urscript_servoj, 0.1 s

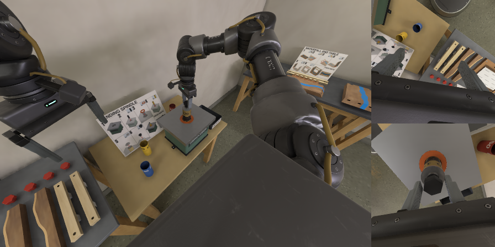R joints 114 47 -125 94 -72 15 -126, 534 -415 325, 0 0 -100, 99 -16 0, 46. L joints 151 2 -122 110 -40 48 -132, 404 29 543, 0 0 -100, -42 91 0, 110. Torso joints 810. Base. Camera 110 -50 784, 51 -42 -75, -64 -77 0
servoj([1.9875, 0.8242, -2.1815, 1.6441, -1.2564, 0.2560, -2.2039]) # right
rq_move(147) # right
servoj([2.6397, 0.0349, -2.1250, 1.9231, -0.6926, 0.8417, -2.3085]) # left
rq_move(0) # left
set_torso([0.810])
set_base([0.000, 0.000, 0.0000])

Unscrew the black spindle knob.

servoj([1.9662, 0.8345, -2.1363, 1.6422, -1.2888, 0.2426, -1.7226]) # right
servoj([2.6417, 0.0355, -2.1248, 1.9220, -0.6931, 0.8443, -2.3094]) # left
set_torso([0.809])
